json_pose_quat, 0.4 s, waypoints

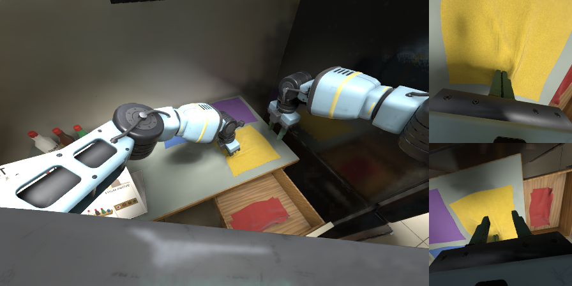R 596 -202 944, 1 -1 -100, -88 -48 0, 48. L 571 -29 815, 11 -18 -98, -83 -56 1, 2. Base. Head 5 50. Camera 128 7 1407, 64 6 -77, 9 -100 0
{"right": {"position": [0.596, -0.202, 0.944], "rotation": [0.001, 0.860, -0.511, 0.005], "gripper": 0.048}, "left": {"position": [0.571, -0.029, 0.815], "rotation": [0.056, 0.877, -0.468, 0.090], "gripper": 0.002}, "base": [0.000, 0.000, 0.000], "head": [0.089, 0.872]}

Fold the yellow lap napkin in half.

{"right": {"position": [0.596, -0.199, 0.943]}, "left": {"position": [0.568, -0.028, 0.814], "rotation": [0.057, 0.877, -0.469, 0.088], "gripper": 0.001}}
